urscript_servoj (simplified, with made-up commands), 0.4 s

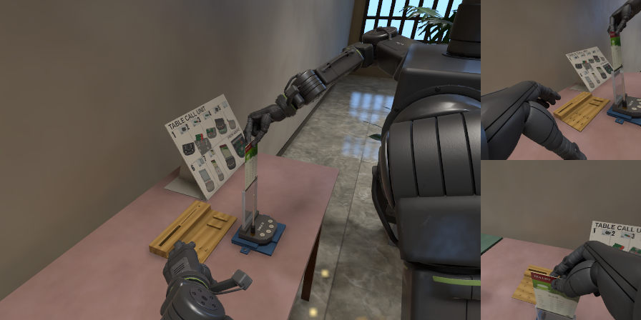R joints 106 67 -120 138 39 -38 110, 438 -121 301, 2 60 -80, 100 -4 0, 0, tips 12 35 104, 21 43 106, 5 45 105, -9 35 47, -18 35 43. L joints -21 25 15 124 79 -61 -21, 379 196 182, 9 -61 -78, -86 35 -36, 81, tips 13 10 103, 18 -89 104, 3 -89 105, -11 -90 102, -24 -88 86. Torso joints 831. Base. Camera 121 520 630, 43 -77 -47, -88 -48 0
right: servoj([1.8463, 1.1776, -2.1012, 2.4003, 0.6851, -0.6706, 1.9256])
right: rq_move(255)
right: set_thumb([0.012, 0.035, 0.104])
right: set_index([0.021, 0.043, 0.106])
right: set_middle([0.005, 0.045, 0.105])
right: set_ring([-0.009, 0.035, 0.047])
right: set_little([-0.018, 0.035, 0.043])
left: servoj([-0.3678, 0.4363, 0.2551, 2.1679, 1.3857, -1.0579, -0.3594])
left: rq_move(0)
left: set_thumb([0.013, 0.010, 0.103])
left: set_index([0.018, -0.089, 0.104])
left: set_middle([0.003, -0.089, 0.105])
left: set_ring([-0.011, -0.090, 0.102])
left: set_little([-0.024, -0.088, 0.086])
set_torso([0.831])
set_base([0.000, 0.000, 0.0000])

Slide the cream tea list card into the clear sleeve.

right: servoj([1.8208, 1.1643, -2.0972, 2.3795, 0.6606, -0.6598, 1.9365])
right: set_thumb([0.014, 0.045, 0.100])
right: set_index([0.019, 0.038, 0.104])
right: set_middle([0.005, 0.041, 0.103])
set_base([0.000, 0.000, 0.0001])
